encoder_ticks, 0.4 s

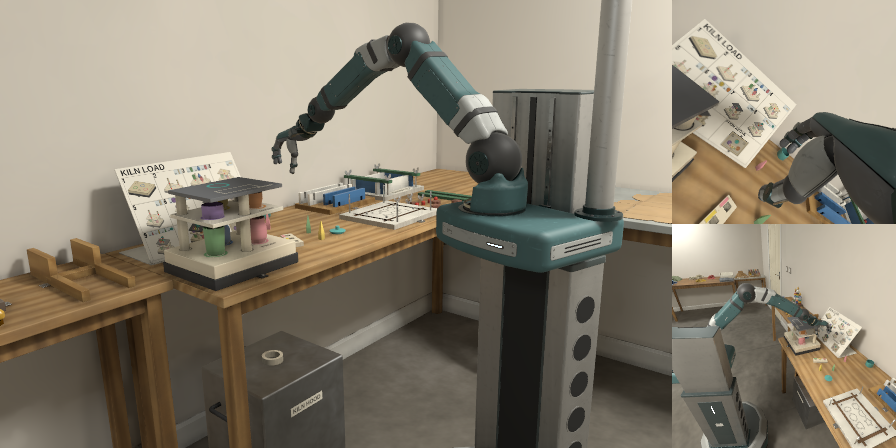R joints 80 38 84 5 0, 205 -712 1053, 5 -27 -96, 17 -95 27, 62, tips 15 9 125, 21 85 125, 4 86 125. Torso joints 650. Base. Camera 972 885 1326, -49 -83 -25, -86 51 -3
2955,2481,3000,2109,2048,62,15,9,125,21,85,125,4,86,125,650,0,0,2048

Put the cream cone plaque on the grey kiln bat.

2963,2601,2983,2013,2047,62,15,8,125,21,85,125,4,86,125,650,0,0,2048
